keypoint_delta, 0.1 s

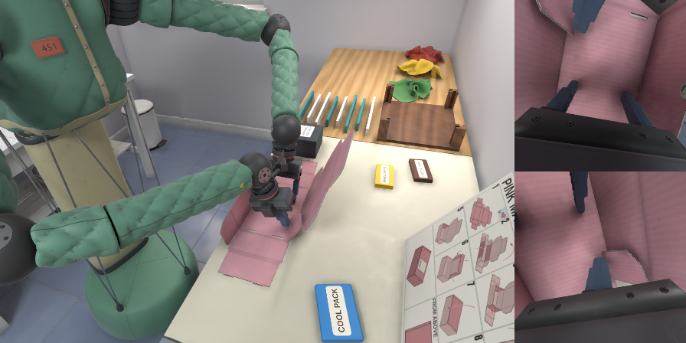R 38 674 649, 36 93 7, 88 -31 -37, 0. L 27 681 760, -12 94 -32, -93 0 36, 80. Base. Camera 699, -4 61 79, 100 6 0

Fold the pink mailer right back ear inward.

R502494505494503498502500495 L499506500496501501505501498 B500500500
